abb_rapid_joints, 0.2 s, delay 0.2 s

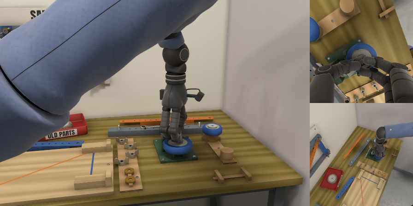R joints 16 127 -31 121 -62 24 -27, 417 -704 70, -1 0 -100, -75 66 1, 0, tips 0 -13 159, 15 14 161, -15 5 157. Torso joints 467. Base. Camera -316 -415 434, 91 -28 -30, -30 -95 -2
MoveAbsJ [15.9,127.1,-30.6,121.1,-62.1,24.5,-26.6], vmax, fine, tool0;
g_MoveTo 0.0;
Set_thumb [0.0,-13.2,159.0];
Set_index [15.2,13.6,161.1];
Set_middle [-15.2,4.7,157.3];
Set_torso [467.0];
Set_base [0.0,0.0,0.0];

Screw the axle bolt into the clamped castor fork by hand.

MoveAbsJ [16.9,125.3,-30.2,120.1,-64.5,23.9,16.2], vmax, fine, tool0;
g_MoveTo 0.5;
Set_thumb [0.0,-4.2,154.0];
Set_index [15.2,1.6,155.1];
Set_middle [-15.2,3.2,156.6];
Set_base [0.1,-0.2,0.0];
